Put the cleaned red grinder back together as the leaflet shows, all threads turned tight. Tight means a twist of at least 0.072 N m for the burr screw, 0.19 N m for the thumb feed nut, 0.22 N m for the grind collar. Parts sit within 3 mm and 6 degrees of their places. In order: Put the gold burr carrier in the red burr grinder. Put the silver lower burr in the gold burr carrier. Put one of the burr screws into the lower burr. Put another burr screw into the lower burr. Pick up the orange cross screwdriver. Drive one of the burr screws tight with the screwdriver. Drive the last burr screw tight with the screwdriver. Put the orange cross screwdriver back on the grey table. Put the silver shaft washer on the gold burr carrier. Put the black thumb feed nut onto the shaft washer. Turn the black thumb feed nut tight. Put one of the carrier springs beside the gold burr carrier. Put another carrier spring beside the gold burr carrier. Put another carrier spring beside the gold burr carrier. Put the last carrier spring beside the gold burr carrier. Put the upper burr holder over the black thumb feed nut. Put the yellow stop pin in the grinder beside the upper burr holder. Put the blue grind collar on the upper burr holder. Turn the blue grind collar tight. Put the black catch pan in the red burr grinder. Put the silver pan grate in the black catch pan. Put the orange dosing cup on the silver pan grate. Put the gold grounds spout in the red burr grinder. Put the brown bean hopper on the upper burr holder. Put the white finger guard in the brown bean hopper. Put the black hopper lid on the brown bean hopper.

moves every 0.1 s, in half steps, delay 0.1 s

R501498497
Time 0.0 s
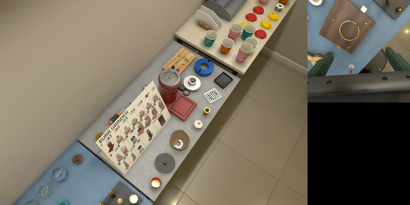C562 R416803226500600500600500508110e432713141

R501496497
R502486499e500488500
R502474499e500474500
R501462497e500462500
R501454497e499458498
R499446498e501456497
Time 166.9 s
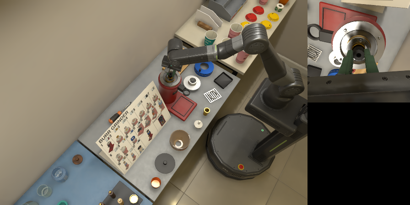C562 R533795452500600500414500552022e614695432

R504500500500622500500
R504500500500622500500
R504500500500620500500
R504500500500620500500
R504500500500622500500
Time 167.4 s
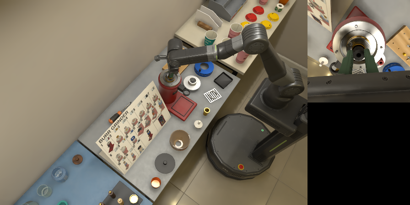C562 R533795452500600500520500598022e614695432

R504500500500622500500
R504500498500622500500
R504500498500620500500
R504500498500620500500
R504500498500622500500
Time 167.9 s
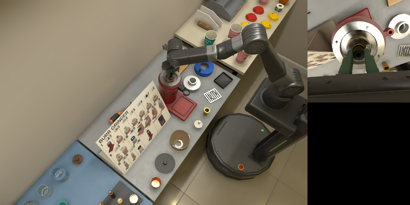C562 R533795452500600500593500536022e614695432

R504500498500622500500
R502500499501620502500
R502500499501620502500
R502500499498614501511
R502500499498572501500
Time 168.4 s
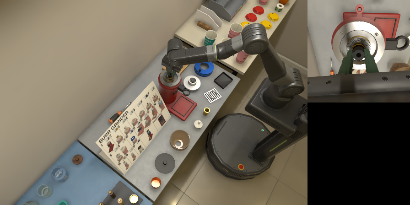C562 R533795452500600499569499428023e614696432

R502500499501526502500
hold
R503496501500492500500
R503496501500450500500
R504498500500406500500
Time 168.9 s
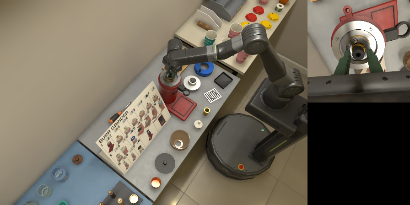C562 R533795452500600500582500443033e614696432

R504498500500384500500
R503498501500378500500
R503498501500378500500
R504498500500380500500
R504498500500380500500
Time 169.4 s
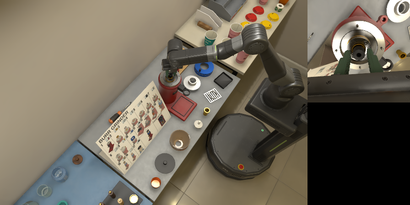C562 R533795452500600500592500538033e614695432

R503498501500378500500
R504498503500378500500
R504498503500380500500
R503498501500380500500
R503498501500378500500
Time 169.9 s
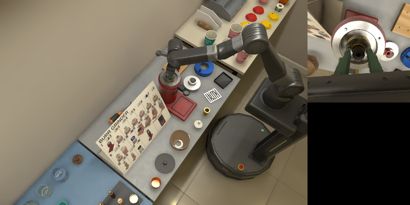C562 R534795452500600500495500600033e614695432

R503498501500378500500
R503498501500380500500
R501498502500380500500
R501498502500380500500
R503498501501378502500
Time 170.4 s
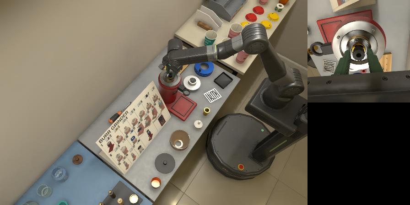C562 R533795453500600500408500539033e614696432

R504498498501378502500
R502496499500380500500
R500498500500380500500
R503498501500380500500
R504498500500386500467
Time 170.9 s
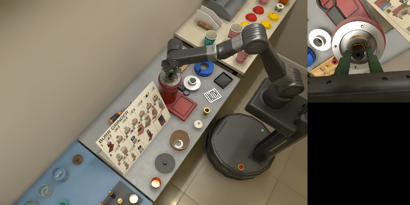C562 R533795452500600500418500443033e614695432

R503498501501428502500
R503498501501474502500
hold
hold
hold
R502498499500500500500
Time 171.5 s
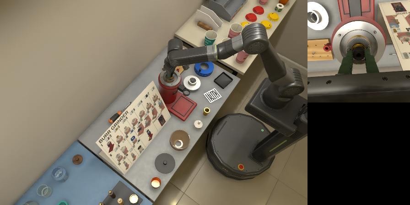C562 R533795452499600500440500420023e614695432

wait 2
R503498501500550500500
R503498501500600500500
R504498500500620500500
R504498500500620500500
R504498500500620500500
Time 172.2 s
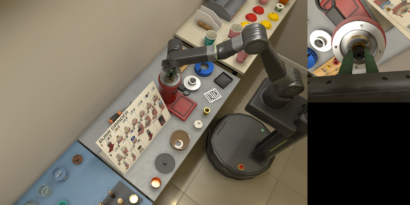C562 R533795453500600500401500488022e614695432

R504498500500620500500
R504498498500622500500
R504498498500622500500
R504498498501620502500
R502498499501620502500
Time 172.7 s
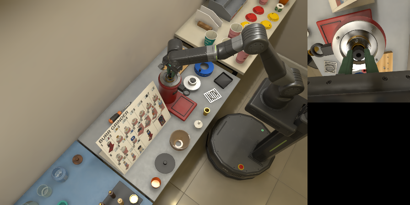C562 R534796452500600501445500584022e614695432

R502498499498622501500
R502498499498622501500
R502498499501620502500
R502498499501620502500
R502498499499622503500
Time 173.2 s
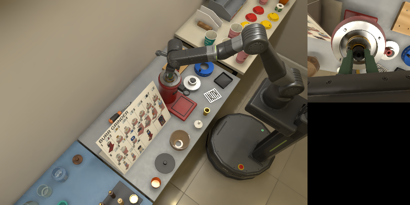C562 R534796452501600500560499580022e614696432

R502498499498622501500
R502498499500620500500
R502498499500620500500
R503498501501622502500
R503498501501622502500
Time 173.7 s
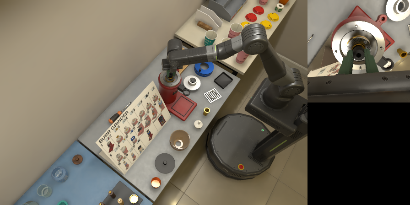C562 R533796452500600500598500480022e614696432

R503498501500622500500
R503498501498612501511
R503498501499572503500
hold
R504498500500504500500
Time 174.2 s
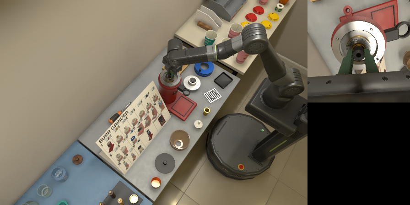C562 R533796452500600500566500425033e614695432

R502496499500492500500
R502498499500450500500
R503498501500404500500
R504498500500384500500
R504498500500380500500
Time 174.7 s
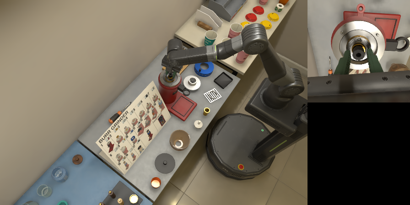C562 R533796452500600500599500483033e614696432

R504498500500378500500
R503498501500378500500
R503498501500380500500
R503498501500380500500
R504498503500378500500
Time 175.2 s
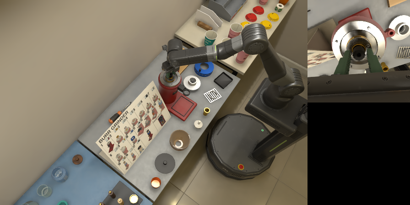C562 R533796452500600500558500582033e614696432

R504498503500378500500
R503498501500380500500
R503498501500380500500
R503498501500380500500
R503498501500380500500
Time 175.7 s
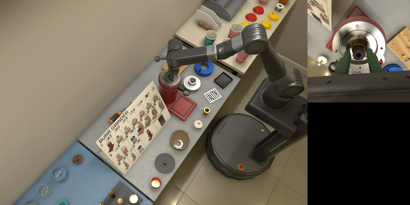C562 R533796452500600500462500593033e614696432

R503498501500378500500
R503498501501378502500
R503498501501380502500
R502496499500380500500
R502498499500378500500
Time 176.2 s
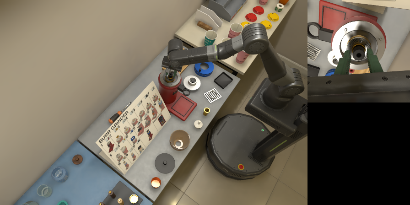C562 R533796452500600500400500495033e614695432

R502498499500378500500
R503498501500380500500
R503498501500388500467
R503498501500428500500
hold
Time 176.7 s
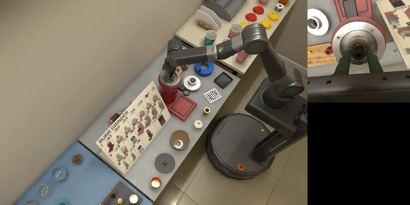C562 R533796452500600500439500421033e614696432

hold
hold
hold
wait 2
R503498501501548502500
R503498501501598502500
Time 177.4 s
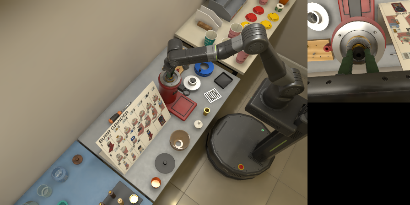C562 R533796452499600500422500437024e614695432

R503498501500620500500
R503498501498620501500
R503498501498620501500
R503498501500622500500
R504498500500622500500
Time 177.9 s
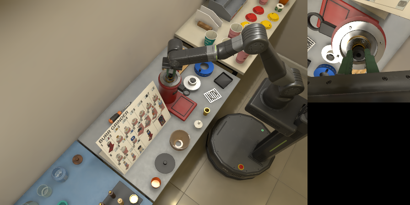C562 R533796452500600500405500531024e614695432

R504498500500622500500
R504498500500620500500
R504498500500620500500
R504498500500622500500
R504498500500622500500
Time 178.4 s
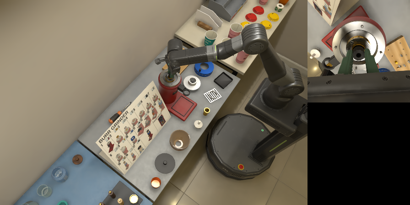C562 R533796452500600500498500600023e614695432

R504498498500620500500
R504498498500620500500
R504498498501622502500
R504498498500622500500
R502498499500620500500
